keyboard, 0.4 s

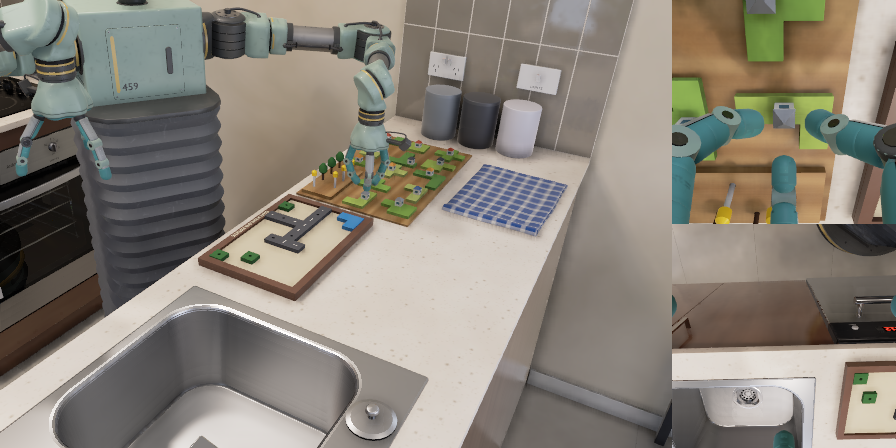R -445 461 999, 0 100 0, 87 0 50, 142, tips 0 -82 147, 71 41 147, -71 41 147. L 103 633 1328, 0 100 0, 3 0 -100, 32, tips 0 25 146, 21 -12 147, -21 -12 147. Base. Camera 694, 2 49 87, 100 -5 0

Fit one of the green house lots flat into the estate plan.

L> f17 x2 thumb 0 -1 0 index -2 1 0 middle 2 1 0
